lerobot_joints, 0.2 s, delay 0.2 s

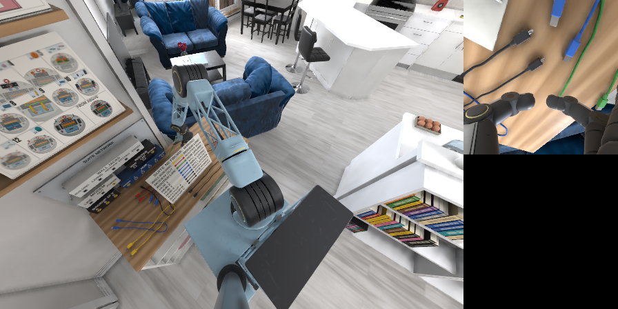R joints 12 68 12 88 -50 25 -3, 801 -85 883, 11 -15 -98, 76 65 -1, 17, tips 0 -21 158, 30 124 157, 0 19 160, -30 123 159. Torso joints 760. Base. Camera -7 158 1898, 41 -35 -84, -65 -76 0
{"j1.pos": 12.2, "j2.pos": 67.9, "j3.pos": 12.4, "j4.pos": 87.8, "j5.pos": -49.8, "j6.pos": 25.1, "j7.pos": -3.4, "grip.pos": 11, "thumb_x.pos": 0.0, "thumb_y.pos": -21.4, "thumb_z.pos": 158.0, "index_x.pos": 30.3, "index_y.pos": 124.3, "index_z.pos": 157.2, "middle_x.pos": 0.0, "middle_y.pos": 18.8, "middle_z.pos": 160.4, "ring_x.pos": -30.3, "ring_y.pos": 122.9, "ring_z.pos": 158.6, "t1.pos": 759.6, "forward.pos": 0.0, "left.pos": 0.0, "turn_left.pos": 0.0}

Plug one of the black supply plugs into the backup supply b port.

{"j1.pos": 19.0, "j2.pos": 68.5, "j3.pos": 20.5, "j4.pos": 89.6, "j5.pos": -59.8, "j6.pos": 24.4, "j7.pos": -34.0, "grip.pos": 11, "thumb_x.pos": 0.0, "thumb_y.pos": -21.2, "thumb_z.pos": 158.1, "index_x.pos": 30.3, "index_y.pos": 124.1, "index_z.pos": 157.2, "middle_x.pos": 0.0, "middle_y.pos": 18.9, "middle_z.pos": 160.3, "ring_x.pos": -30.3, "ring_y.pos": 125.4, "ring_z.pos": 156.2, "t1.pos": 759.6, "forward.pos": 0.0, "left.pos": 0.0, "turn_left.pos": 0.0}
